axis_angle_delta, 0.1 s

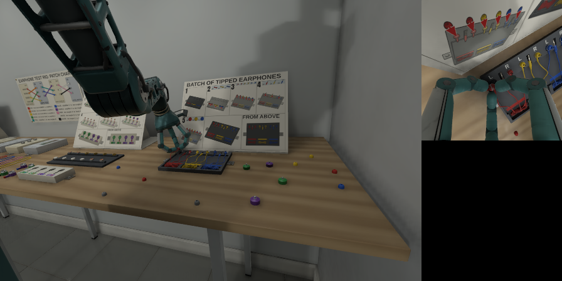R 217 512 21, 24 -15 -96, -2 -99 15, 15, tips 0 -16 136, 13 8 136, -13 8 136. Base. Camera 195 -172 255, 20 93 -30, 97 -24 -10

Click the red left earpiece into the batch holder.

position: -0.1 0.0 0.5; rotation: 0.56 0.83 0.00 2.5; gripper: 1.1; thumb: 0.0 0.1 0.0; index: -0.1 -0.1 0.0; middle: 0.1 -0.1 0.0
